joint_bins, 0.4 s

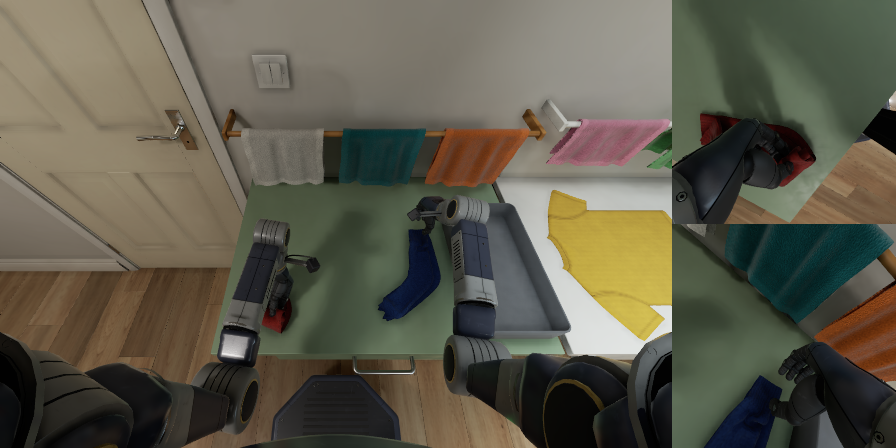R joints 14 22 -5 73 11 -58 -15, 579 -262 878, 0 0 -100, 100 5 0, 37, tips 15 21 124, 21 73 125, 4 73 125, -13 73 122, -28 76 109. L joints -25 15 17 76 -8 -106 -14, 330 161 839, -75 30 -59, -55 22 81, 2, tips 15 -41 123, 21 -58 126, 3 -57 125, -13 -53 121, -27 -54 109. Torso joints 709. Base. Head 0 55. Camera 105 -1 1559, 57 0 -82, 0 -100 0

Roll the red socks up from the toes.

128 128 128 128 128 128 128 99 128 128 128 128 128 128 128 128 128 128 128 128 128 128 128 126 118 129 144 135 138 129 0 127 134 131 128 124 129 128 127 129 128 129 128 128 128 128 128 128 128 128 128 128
